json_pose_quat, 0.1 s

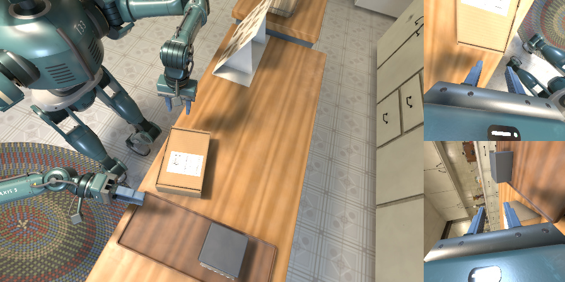R 542 -205 138, 90 38 -21, -15 -19 -97, 40. L 457 86 177, 2 -5 -100, -90 -44 0, 50. Base. Camera 742 -232 762, -20 43 -88, 83 56 9
{"right": {"position": [0.542, -0.205, 0.138], "rotation": [0.503, -0.671, 0.393, -0.377], "gripper": 0.040}, "left": {"position": [0.457, 0.086, 0.177], "rotation": [0.015, 0.847, -0.531, 0.024], "gripper": 0.050}, "base": [0.000, 0.000, 0.000]}

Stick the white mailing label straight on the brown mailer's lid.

{"done": true}
